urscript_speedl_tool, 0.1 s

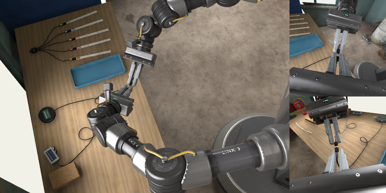R -100 1055 601, -33 51 -79, -92 1 39, 9. L -117 1042 561, 33 49 81, 92 0 -38, 9. Camera 1145, -5 89 45, 100 5 0

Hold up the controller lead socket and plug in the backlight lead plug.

speedl(in_tool([0.000, 0.000, 0.001, 0.00, 0.00, 0.00]), a=5) # right
rq_move(255) # right
speedl(in_tool([0.000, 0.000, -0.001, 0.00, 0.00, 0.00]), a=5) # left
rq_move(255) # left
